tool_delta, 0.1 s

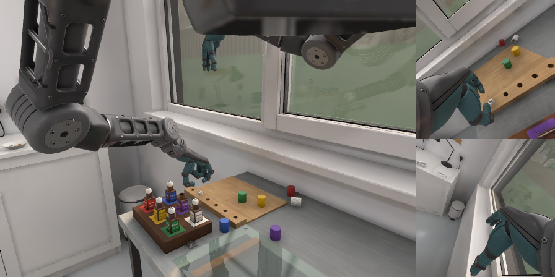R 6 11 1035, 0 100 0, -27 0 96, 96, tips 15 -12 123, 21 106 124, 4 106 125, -13 107 122. L -45 380 803, 0 100 0, -81 0 -59, 15, tips 17 -25 106, 17 -68 107, 6 -43 74, -10 -40 66. Camera 432, -1 27 96, 100 3 0

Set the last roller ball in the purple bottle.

R500500500500500500500 L500501504500500500501t500501500i500500500m499500500r500500500
